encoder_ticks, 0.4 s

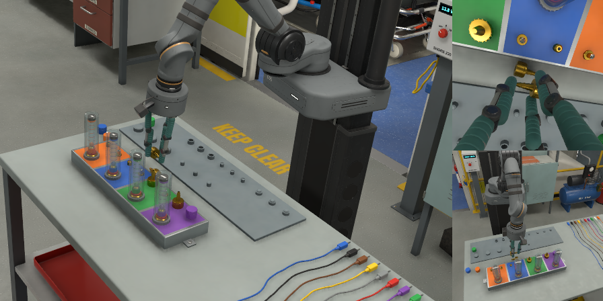R joints -24 17 34 115 -21 34 125, 555 83 74, 6 -10 -99, 90 -42 9, 32. Torso joints 773. Base. Camera 1232 1496 990, -46 -74 -50, -87 48 9
1770,2236,2433,3360,1808,2431,3471,32,773,0,0,2048

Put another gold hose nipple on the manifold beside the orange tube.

1954,2138,2379,3463,2178,2266,3237,23,773,0,0,2048
